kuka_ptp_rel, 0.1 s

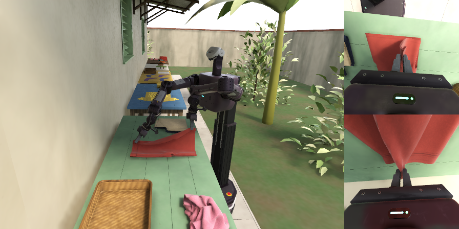R joints 87 4 -115 51 -61 -20 -12, 695 -108 872, 48 -26 -84, 47 88 0, 7. L joints 115 30 -111 131 -70 11 160, 337 91 982, 0 0 -100, 48 88 0, 7. Torso joints 751. Base. Camera 1249 1239 1625, -51 -79 -35, -85 53 3

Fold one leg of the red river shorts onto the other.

R: PTP_REL {A1 -0.04, A2 -0.16, A3 -0.01, A4 -0.20, A5 -0.04, A6 0.03, A7 -0.03}
R: GRIP(7.5)
L: PTP_REL {A1 0.01, A2 0.17, A3 -0.07, A4 0.05, A5 0.03, A6 -0.04, A7 -0.13}
L: GRIP(7.6)
